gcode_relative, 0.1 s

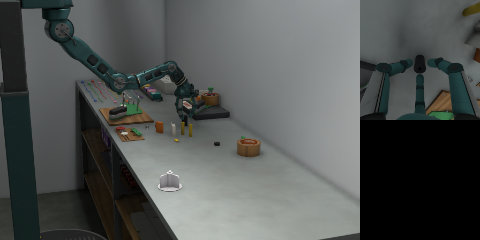R 648 58 852, 0 0 -100, -99 17 0, 38, tips 0 -27 153, 24 14 152, -24 14 152. Base. Camera -117 -2298 1526, 29 92 -27, 95 -30 0

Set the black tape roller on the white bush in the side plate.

G91 G1 X0.0 Y0.1 Z-2.3
